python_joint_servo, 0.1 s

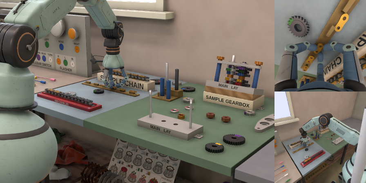R joints -17 53 67 -3 51 20, 583 192 15, 1 0 -100, 100 -1 1, 19, tips 0 -18 133, 15 9 134, -15 9 134. Torso joints 258. Base. Camera -635 -969 480, 73 62 -28, 64 -77 -1
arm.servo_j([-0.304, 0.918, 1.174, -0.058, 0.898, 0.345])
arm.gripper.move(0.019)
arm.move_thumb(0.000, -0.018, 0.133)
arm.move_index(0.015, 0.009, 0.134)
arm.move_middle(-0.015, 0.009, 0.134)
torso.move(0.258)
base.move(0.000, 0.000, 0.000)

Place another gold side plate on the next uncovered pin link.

arm.servo_j([-0.304, 0.920, 1.174, -0.058, 0.897, 0.345])
arm.gripper.move(0.003)
arm.move_thumb(0.000, -0.015, 0.130)
arm.move_index(0.010, 0.006, 0.130)
arm.move_middle(-0.011, 0.006, 0.130)
